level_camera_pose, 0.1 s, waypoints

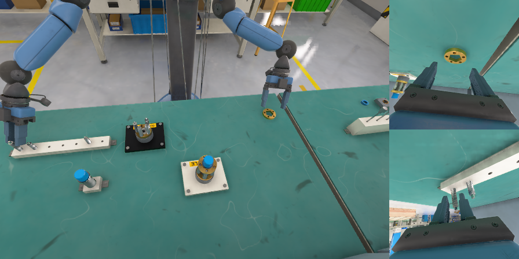R -567 569 320, -18 74 -65, 96 -1 -27, 26. L 388 574 545, -4 80 -60, 100 0 -6, 78. Camera 629, 6 82 57, 100 -7 0
R358642330482574435596499473026 L597644386496580440600500494078

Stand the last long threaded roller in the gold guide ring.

R358643329482574436596500473026 L597643386
